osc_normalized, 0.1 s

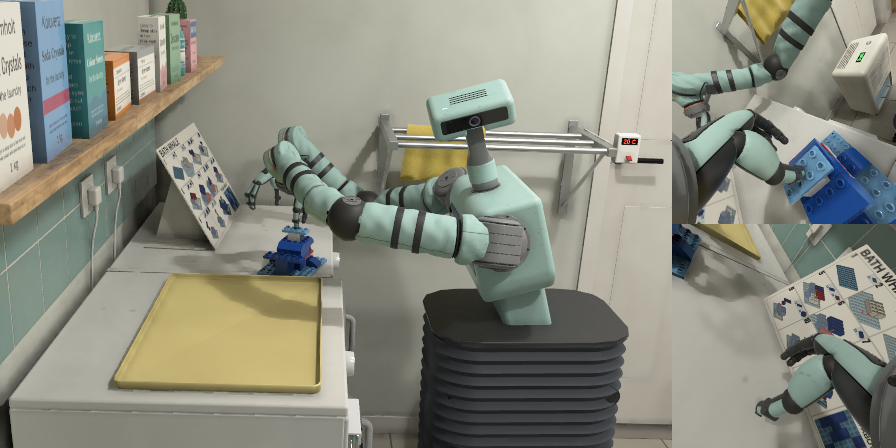R 640 -415 925, -1 0 -100, 86 51 -1, 64, tips 13 1 104, 18 78 105, 3 78 105. L 532 -138 959, 0 1 -100, 32 95 1, 23, tips 13 -15 105, 13 -64 105, 5 -37 62. Base. Camera 497 1696 1527, -3 -95 -30, -100 2 4

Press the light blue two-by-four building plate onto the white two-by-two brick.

[0.000, 0.000, 0.000, 0.000, 0.000, 0.000, -0.60, 0.000, 0.000, 0.000, 0.000, 0.000, 0.000, 0.000, 0.000, 0.000, -0.008, 0.023, 0.096, 0.000, 0.000, 0.000, -0.10, -0.002, 0.051, -0.004, -0.006, -0.035, 0.000, 0.000, 0.000, 0.000, 0.000, 0.000, 0.000]
